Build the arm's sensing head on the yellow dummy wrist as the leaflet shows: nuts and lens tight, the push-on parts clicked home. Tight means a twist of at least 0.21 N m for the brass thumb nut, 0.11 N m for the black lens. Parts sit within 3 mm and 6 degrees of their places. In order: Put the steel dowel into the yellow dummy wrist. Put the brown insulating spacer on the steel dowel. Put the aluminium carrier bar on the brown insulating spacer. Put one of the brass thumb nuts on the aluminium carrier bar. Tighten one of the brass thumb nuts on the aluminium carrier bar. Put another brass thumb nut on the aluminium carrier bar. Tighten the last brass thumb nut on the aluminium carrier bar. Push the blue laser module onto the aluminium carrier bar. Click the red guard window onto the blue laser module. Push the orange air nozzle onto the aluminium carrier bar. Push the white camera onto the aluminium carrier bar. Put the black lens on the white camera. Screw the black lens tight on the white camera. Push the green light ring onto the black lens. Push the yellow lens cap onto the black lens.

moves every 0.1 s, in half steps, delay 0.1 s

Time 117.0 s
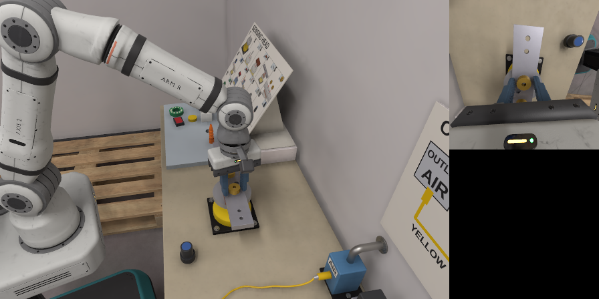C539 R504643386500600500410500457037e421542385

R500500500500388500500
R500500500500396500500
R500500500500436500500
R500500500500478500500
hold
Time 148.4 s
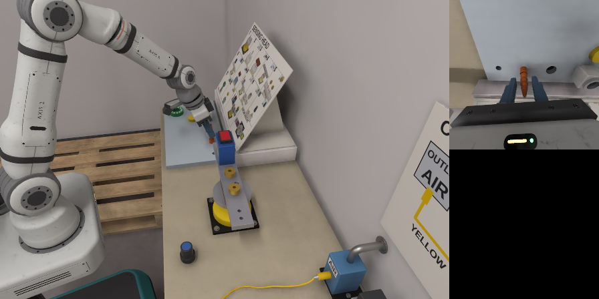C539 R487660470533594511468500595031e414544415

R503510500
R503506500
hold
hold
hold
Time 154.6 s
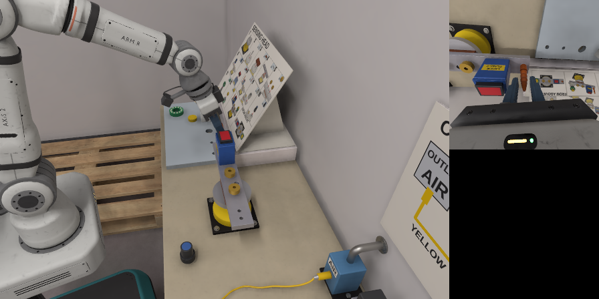C539 R494627435532594511468500595032e397535392

R470428555
R472442578
R472462593501502502500
R473478600503502500500
R473492604507502503500
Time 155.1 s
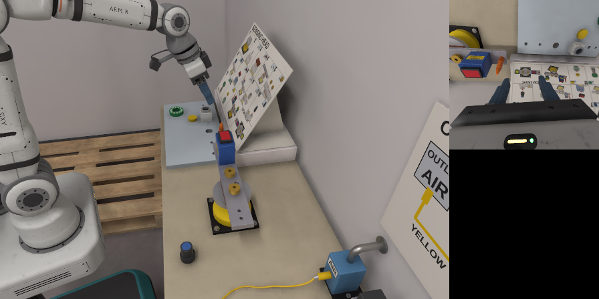C539 R487613453532594511469500595058e394535394

R476504608510502503500
R477516607512504504500
R478526604515504504500
R480538600513504505500
R485550596512504506500
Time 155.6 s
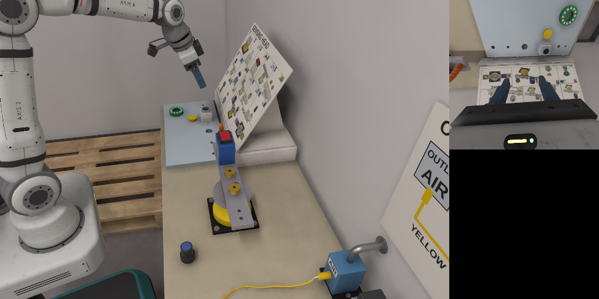C539 R480616482530594519473490596058e400537404

R489562589511506505500
R491572577507506503500
R492584562497506500500
R497594548488508496500
R503594532484508494500
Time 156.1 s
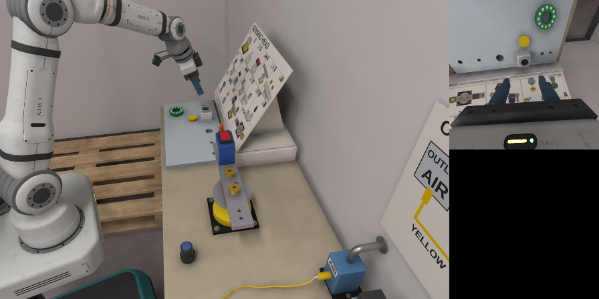C539 R477636502529594519479487597058e408544420

R504586517484508494500
R503564505487506495500
R503540500492502496500
R500518500
R500506500500500500500
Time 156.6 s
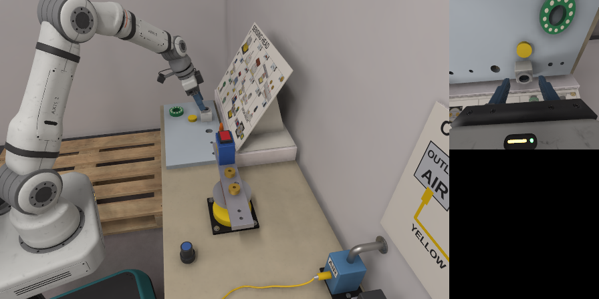C539 R477654506534594506483500599058e414553434

hold
hold
R503506500
R506516501
R510528500
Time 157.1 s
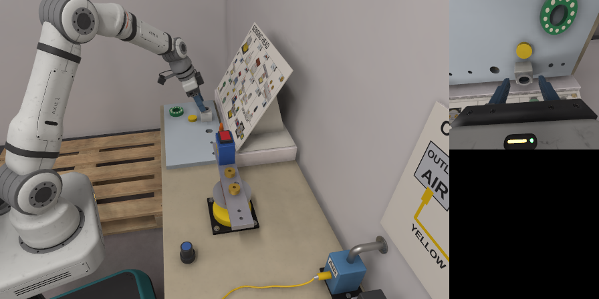C539 R478655506534594506483500599058e414553435

R513532501
R511532502
R511528502
R508520501
R504514499500500500460
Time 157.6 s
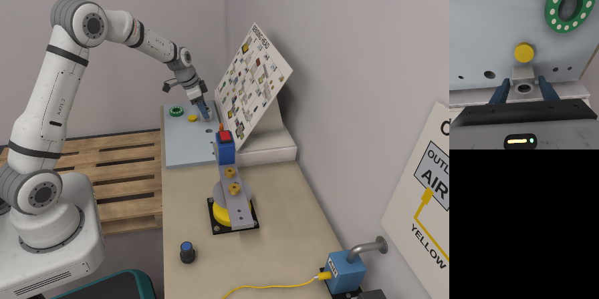C539 R481663507534594506483500599058e417557438

R502508499500500500460
R502504499500502500460
R501502502500500500460
R500500500500500500460
R500500500500500500490
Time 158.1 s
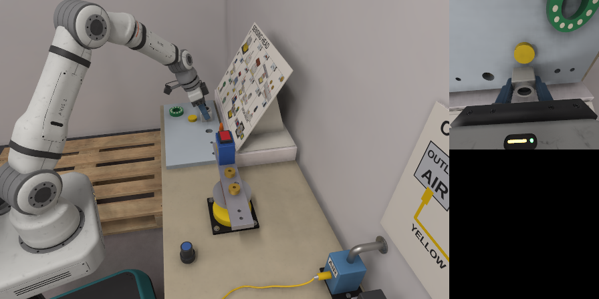C539 R481665507534594506483500599042e418558439

R500500500500500500490
R500500500500500500490
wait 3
R500494500
R500482500
R499464498
R500446493
R504426475
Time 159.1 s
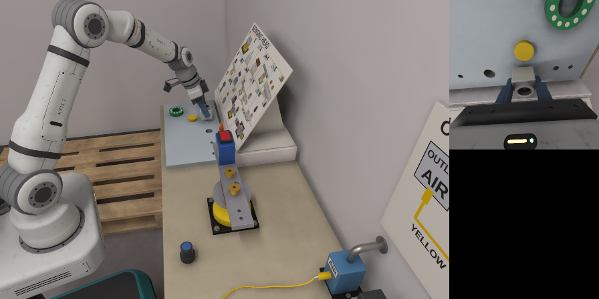C539 R481661507534594506484500599042e417557438

R509414454
R511414436
R513422425
R514430416
R515436411
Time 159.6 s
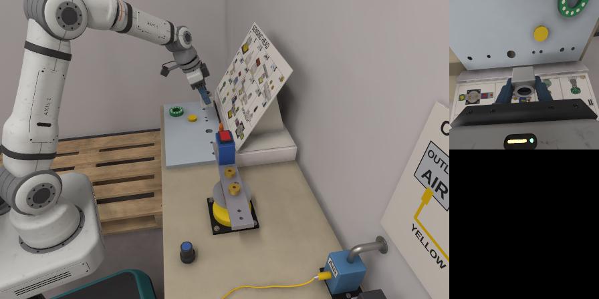C539 R484640493534594506483500599042e412546423

R518440407
R519444406
R518448404
R516452401
R517454400
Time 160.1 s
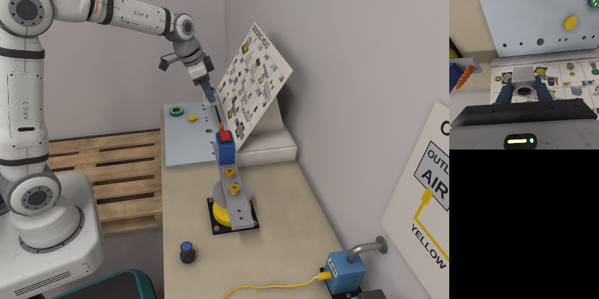C539 R489623466534594506484499599042e402538402

R519458399
R519462399
R518466397
R519468396
R519472396
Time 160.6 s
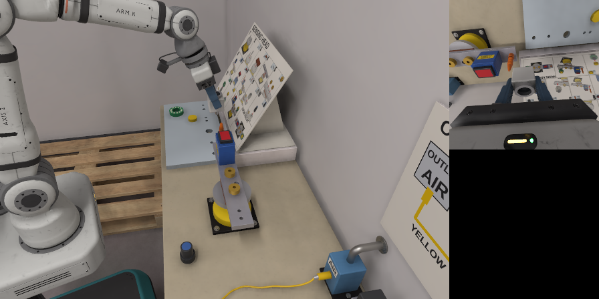C539 R494613440534594506484499599042e395535393

R520476393
R520480393
R520486393
R520492393
R520500390
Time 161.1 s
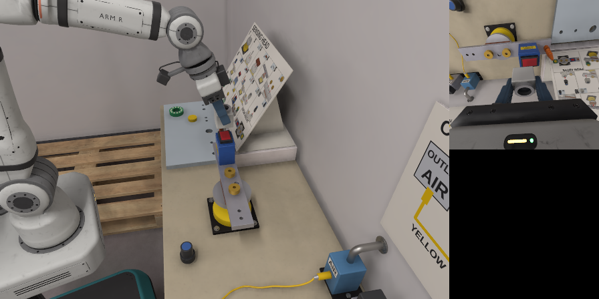C539 R500607409534594506484499599042e391535387

R520510390
R521522395
R520534400
R517554410
R513570422
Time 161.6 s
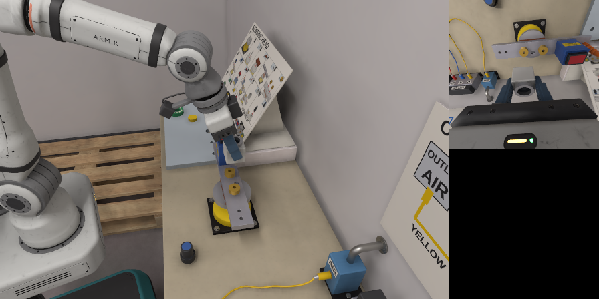C539 R506613380534594506484499599042e397535384

R510582444
R507584465
R504566485
R501540494
R497518500
